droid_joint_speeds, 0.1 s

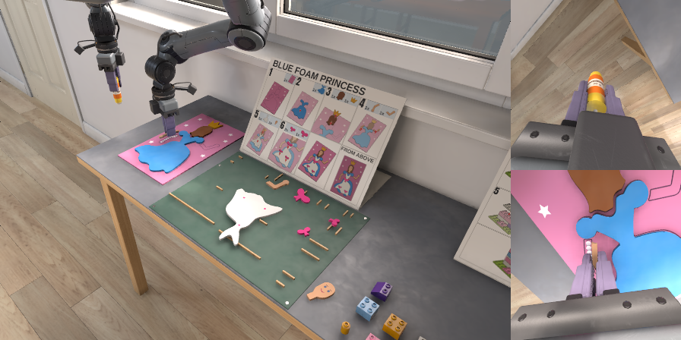R joints 38 6 -94 78 -66 -48 10, 259 33 746, 0 -1 -100, -61 -79 0, 9. L joints 63 54 -107 106 -56 -26 68, 336 284 829, -1 1 -100, -94 -35 0, 26. Torso joints 535. Base. Camera -641 -607 1391, 75 28 -60, 36 -93 0

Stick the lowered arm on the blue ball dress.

[0.04, -0.02, -0.03, -0.04, 0.04, 0.08, -0.17, 0.91, 0.00, 0.00, 0.00, 0.00, 0.00, 0.00, 0.00, 0.84, 0.000, 0.000, 0.000, 0.00]
